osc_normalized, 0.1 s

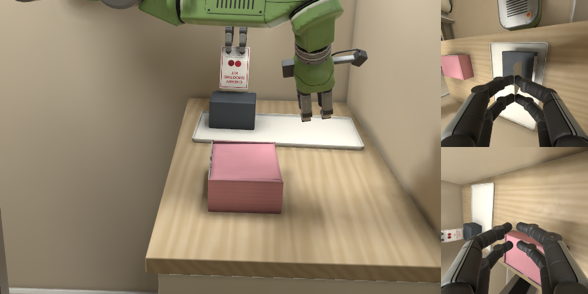R 676 -218 182, 17 58 -80, 7 -81 -58, 6, tips 18 -11 146, 18 11 146, -18 11 146, -18 -11 146. L 549 287 197, -3 -40 -91, 8 91 -40, 0, tips 19 5 146, 18 -6 146, -18 -4 146, -18 7 146. Base. Camera 476 -1289 481, 2 94 -34, 100 -2 3

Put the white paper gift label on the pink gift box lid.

[0.000, 0.000, 0.000, 0.000, 0.000, 0.000, 0.90, 0.000, 0.000, 0.000, 0.000, 0.000, 0.000, 0.000, 0.000, 0.000, 0.000, 0.000, 0.000, 0.001, -0.003, 0.005, 0.000, 0.000, 0.000, 1.00, 0.000, 0.000, 0.000, 0.000, 0.000, 0.000, 0.000, 0.000, 0.000, 0.000, 0.000, 0.000, 0.000, 0.000, 0.000]
